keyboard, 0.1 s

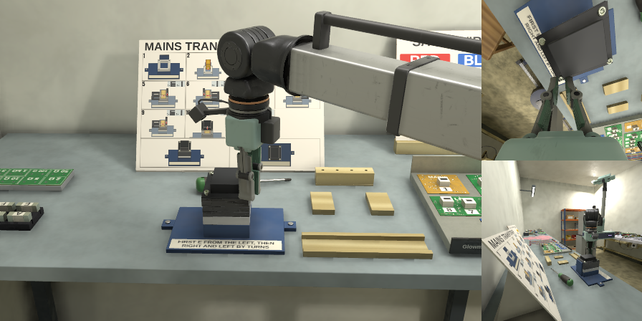R 8 401 775, 0 100 0, 41 0 91, 13. Base. Camera 505, -1 41 91, 100 2 0

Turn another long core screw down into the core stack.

> s2 e8 x13
